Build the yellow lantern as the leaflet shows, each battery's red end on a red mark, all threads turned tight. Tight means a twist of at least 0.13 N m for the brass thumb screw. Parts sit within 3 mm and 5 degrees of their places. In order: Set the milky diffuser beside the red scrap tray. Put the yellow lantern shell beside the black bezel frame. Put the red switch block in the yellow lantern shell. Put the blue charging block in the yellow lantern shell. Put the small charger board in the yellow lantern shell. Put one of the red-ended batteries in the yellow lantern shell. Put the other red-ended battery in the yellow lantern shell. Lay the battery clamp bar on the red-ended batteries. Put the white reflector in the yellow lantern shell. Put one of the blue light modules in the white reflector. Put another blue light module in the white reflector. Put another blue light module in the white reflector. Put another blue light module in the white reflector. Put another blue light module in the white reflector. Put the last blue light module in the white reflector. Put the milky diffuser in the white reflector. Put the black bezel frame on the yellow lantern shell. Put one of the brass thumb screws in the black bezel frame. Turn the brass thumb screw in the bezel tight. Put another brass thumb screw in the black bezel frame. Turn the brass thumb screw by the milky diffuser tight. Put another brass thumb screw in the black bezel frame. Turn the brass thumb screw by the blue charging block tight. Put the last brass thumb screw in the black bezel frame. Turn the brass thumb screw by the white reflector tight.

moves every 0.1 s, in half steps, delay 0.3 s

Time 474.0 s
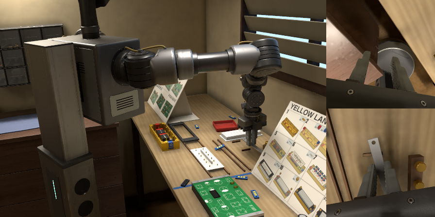C519 R583649567502600509592495539015e575546509 L441636660500600500581500442037e400542696

R370494572497504502500
R368500573497504502500
R366500573497506502500e469500621
R366500573497506502500e459498625
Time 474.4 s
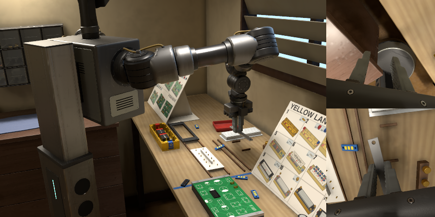C519 R565640577502600507593496537015e574542522 L441636661500600500581500442037e400542696

R366500573496506501500
R368500573496504501500
R368500573497504502500
R367500572497506502500
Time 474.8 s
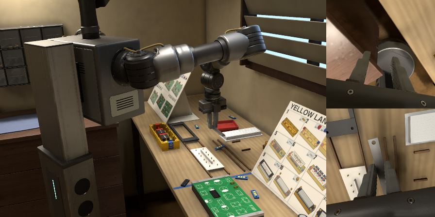C519 R540640591501600505594497533015e566542545 L441636660500600500581500442037e400542696

R367500572497506502500
R366500573498506501500e400506609
R370504572498504501500
R389522561498504501500
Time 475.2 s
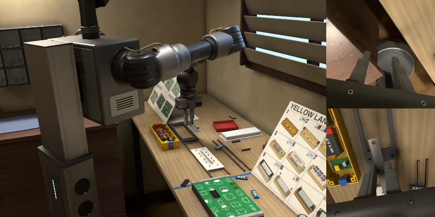C519 R516640604500600502595499530015e552544568 L441636660500600500581500442037e400542696

R415544546
R454554524500502500500
R480550509
R498528501
